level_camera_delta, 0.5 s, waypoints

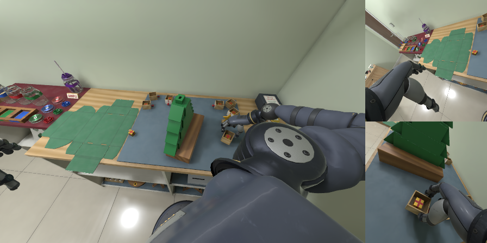R 257 554 379, -9 99 -14, -84 0 55, 44, tips 15 18 124, 24 77 125, 7 77 126, -10 40 61, -21 40 55. L -407 289 108, 0 100 0, 67 0 -74, 96, tips 15 12 123, 21 -106 124, 4 -106 125, -13 -107 122, -28 -104 102. Base. Head -42 50. Camera 621, 0 77 64, 100 0 0

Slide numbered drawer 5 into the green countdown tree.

R495392560500462501485t502523495i499488498m498488497r500501496l500501497 L500500500 B500500500
